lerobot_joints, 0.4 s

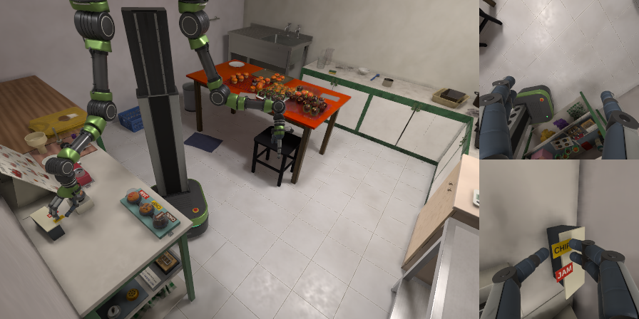R joints 31 13 68 3 -82 20, 531 -512 88, 41 -46 -79, 47 -63 62, 30, tips 0 -24 146, 12 23 147, -12 23 147. L joints 54 15 79 39 -79 107, 439 591 168, 3 2 -100, 96 -28 2, 126, tips 0 75 145, 12 -74 147, -12 -74 147. Torso joints 833. Base. Camera 1449 -52 1022, -72 30 -63, 34 94 5
{"right_j1.pos": 30.8, "right_j2.pos": 13.1, "right_j3.pos": 68.0, "right_j4.pos": 2.9, "right_j5.pos": -81.9, "right_j6.pos": 20.1, "right_grip.pos": 24, "right_thumb_x.pos": 0.0, "right_thumb_y.pos": -24.1, "right_thumb_z.pos": 145.5, "right_index_x.pos": 11.5, "right_index_y.pos": 22.9, "right_index_z.pos": 146.5, "right_middle_x.pos": -11.5, "right_middle_y.pos": 23.4, "right_middle_z.pos": 147.0, "left_j1.pos": 53.8, "left_j2.pos": 15.3, "left_j3.pos": 78.9, "left_j4.pos": 38.8, "left_j5.pos": -79.4, "left_j6.pos": 107.0, "left_grip.pos": 100, "left_thumb_x.pos": 0.0, "left_thumb_y.pos": 75.2, "left_thumb_z.pos": 145.4, "left_index_x.pos": 11.5, "left_index_y.pos": -74.1, "left_index_z.pos": 146.5, "left_middle_x.pos": -11.5, "left_middle_y.pos": -74.1, "left_middle_z.pos": 146.5, "t1.pos": 833.1, "forward.pos": 0.0, "left.pos": 0.0, "turn_left.pos": 0.0}

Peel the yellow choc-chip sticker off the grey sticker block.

{"right_j1.pos": 31.1, "right_j2.pos": 14.1, "right_j3.pos": 68.3, "right_j4.pos": 2.9, "right_j5.pos": -83.3, "right_j6.pos": 19.8, "right_grip.pos": 24, "right_thumb_x.pos": 0.0, "right_thumb_y.pos": -24.4, "right_thumb_z.pos": 145.6, "right_index_x.pos": 11.5, "right_index_y.pos": 23.0, "right_index_z.pos": 146.5, "right_middle_x.pos": -11.5, "right_middle_y.pos": 23.1, "right_middle_z.pos": 146.9, "left_j1.pos": 53.8, "left_j2.pos": 15.2, "left_j3.pos": 79.0, "left_j4.pos": 38.8, "left_j5.pos": -79.4, "left_j6.pos": 107.0, "left_grip.pos": 100, "left_thumb_x.pos": 0.0, "left_thumb_y.pos": 75.2, "left_thumb_z.pos": 145.4, "left_index_x.pos": 11.5, "left_index_y.pos": -74.1, "left_index_z.pos": 146.5, "left_middle_x.pos": -11.5, "left_middle_y.pos": -74.1, "left_middle_z.pos": 146.5, "t1.pos": 833.1, "forward.pos": 0.0, "left.pos": 0.1, "turn_left.pos": 0.0}
